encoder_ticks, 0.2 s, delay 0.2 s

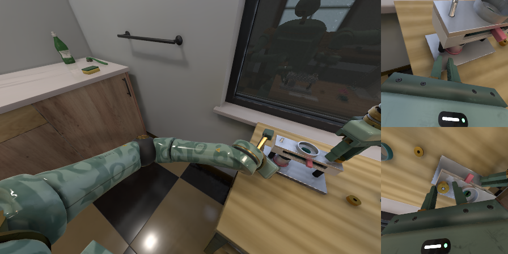R joints 121 49 -102 89 136 -108 46, 573 -290 127, 0 3 -100, -46 89 3, 38. L joints 74 8 -78 99 44 -74 -110, 562 -133 31, 59 -53 -61, -66 -75 1, 14. Torso joints 198. Base. Camera 208 31 437, 69 28 -67, 37 -93 0
3422,2603,885,3063,3600,820,2576,38,2891,2140,1166,3169,2550,1207,791,14,198,0,0,2048

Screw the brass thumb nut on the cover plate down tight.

3337,2608,1010,3061,3588,734,2056,38,2890,2139,1164,3162,2555,1209,789,14,197,0,0,2048
